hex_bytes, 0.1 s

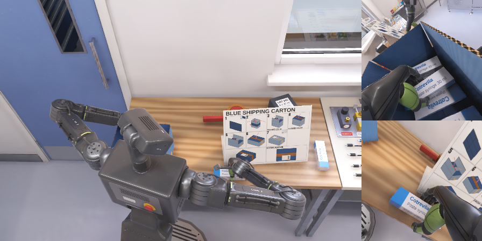R 146 1482 814, -9 99 -8, 6 8 99, 64, tips 15 8 124, 21 86 126, 4 86 125, -13 87 121, -28 89 109. L -255 1434 940, -6 100 -8, -99 -5 10, 38, tips 15 -20 124, 21 -73 125, 4 -73 125, -13 -73 122, -28 -71 110. Base. Camera 2331, -5 79 62, 100 7 0

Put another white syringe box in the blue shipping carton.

80080080080080080055E800800800800800800800800800800800800800800800800800800800800800C13800800800800800800800800800800800800800800800800800800
